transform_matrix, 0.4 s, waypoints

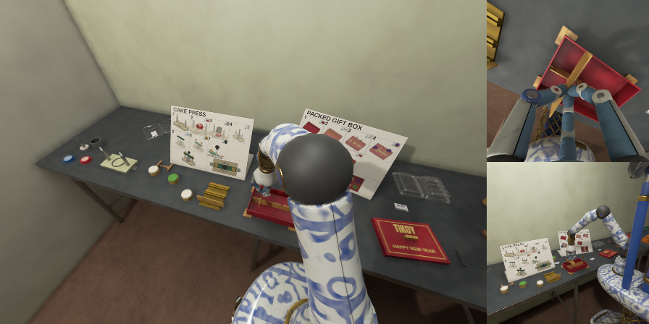R 445 230 99, 1 1 -100, 4 -100 -1, 0, tips 0 -9 146, 6 4 145, -5 3 145. Base. Camera 16 176 733, 65 21 -73, 31 -95 0
matrix: 0.999 0.040 0.009 0.445 0.040 -0.999 0.010 0.230 0.009 -0.010 -1.000 0.099; gripper: 0.000; thumb: 0.000 -0.009 0.146; index: 0.006 0.004 0.145; middle: -0.005 0.003 0.145
base: 0.000 0.000 0.000

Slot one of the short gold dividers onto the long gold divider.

matrix: 1.000 0.008 -0.001 0.443 0.008 -1.000 0.006 0.207 -0.001 -0.006 -1.000 0.089; gripper: 0.005; thumb: 0.000 0.005 0.137; index: -0.011 -0.007 0.133; middle: 0.013 -0.007 0.132
